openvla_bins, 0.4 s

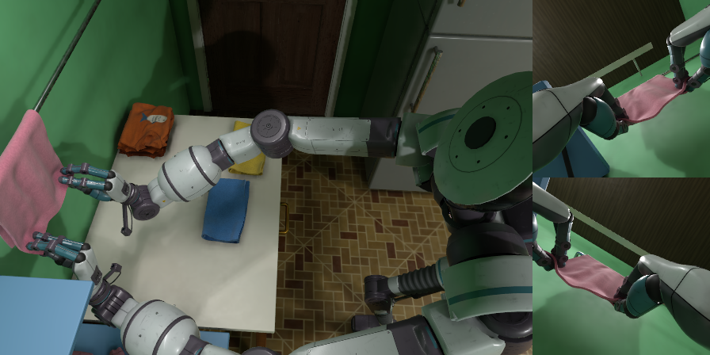R -499 1 988, -85 -23 -47, 52 -38 -76, 0, tips 21 46 154, 31 62 155, 6 61 154. L -513 148 887, -84 -46 -28, -52 55 65, 0, tips 22 -47 154, 32 -65 156, 7 -62 154. Base. Camera 1963, 1 -59 -81

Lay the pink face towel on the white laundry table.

165 130 129 128 135 125 0 128 128 128 128 128 128 128 128 128 165 129 124 127 132 123 0 128 128 128 128 128 128 128 128 128 128 128 128
